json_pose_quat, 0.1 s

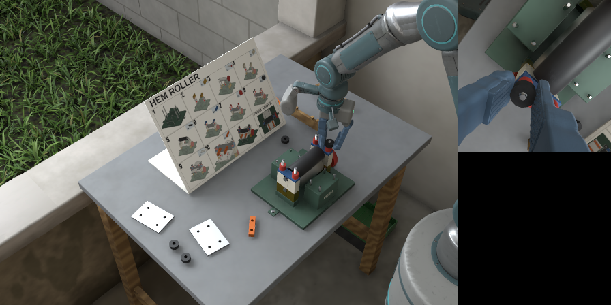R 501 -12 150, 0 0 -100, 85 53 0, 23. Base. Camera -177 817 1189, 56 -42 -72, -62 -78 -3
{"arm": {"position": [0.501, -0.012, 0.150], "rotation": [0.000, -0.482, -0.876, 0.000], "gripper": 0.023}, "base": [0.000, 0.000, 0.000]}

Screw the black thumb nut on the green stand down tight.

{"arm": {"position": [0.503, -0.019, 0.149], "rotation": [-0.003, -0.696, -0.718, 0.002], "gripper": 0.000}}
